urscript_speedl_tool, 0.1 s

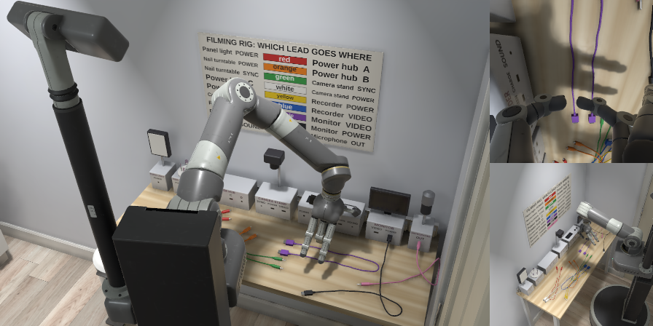R 194 1245 1271, -9 100 1, -42 -3 -91, 15, tips 0 -20 158, 30 125 157, 0 18 160, -30 123 158. Base. Camera 1312, -3 59 81, 100 6 0

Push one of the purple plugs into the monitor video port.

speedl(in_tool([-0.055, -0.017, 0.047, -0.04, 0.02, -0.42]), a=5)
rq_move(230)
set_thumb([0.000, 0.000, 0.000])
set_index([0.000, 0.000, 0.000])
set_middle([0.000, 0.000, 0.000])
set_ring([0.000, 0.005, -0.010])
set_base([0.000, 0.000, 0.00])
